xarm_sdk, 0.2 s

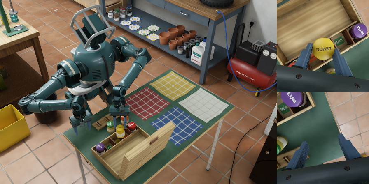R 376 -354 138, -1 0 -100, -20 -98 0, 66. L 501 -186 144, 31 -28 -91, -68 -73 0, 45. Base. Camera 1367 -840 1333, -56 51 -65, 68 73 0
right.set_servo_cartesian([376.0, -354.0, 137.9, -179.9, 0.4, -11.5])
right.set_gripper_position(511)
left.set_servo_cartesian([501.3, -185.6, 143.8, -179.7, -25.0, -42.9])
left.set_gripper_position(346)
base.move(0.0, 0.0, 0.0)

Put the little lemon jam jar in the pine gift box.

right.set_servo_cartesian([375.9, -354.0, 137.9, -179.9, 0.3, -11.5])
left.set_servo_cartesian([487.2, -201.7, 135.2, -179.7, -25.1, -45.3])
left.set_gripper_position(269)
base.move(-0.2, -0.1, 0.0)
